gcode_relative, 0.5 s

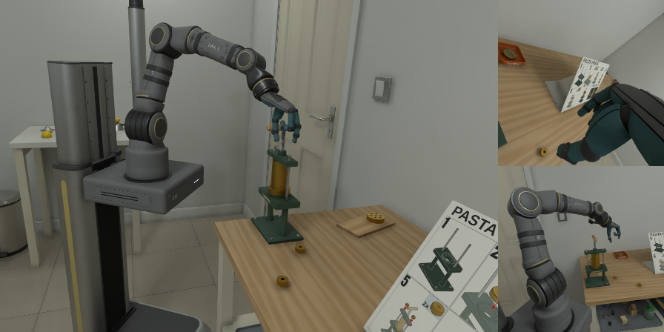R 508 -94 315, 11 -10 -99, 84 -52 15, 30, tips 12 10 105, 13 68 105, 5 37 62. Base. Camera 649 -935 503, -25 92 -30, 96 28 5

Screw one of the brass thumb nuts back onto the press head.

G91 G1 X6.0 Y-39.2 Z-61.3 A0.6 B2.0 C12.7 S32.6
M100 (thumb) -0.1 -6.3 0.0
M100 (index) 0.0 6.6 0.0
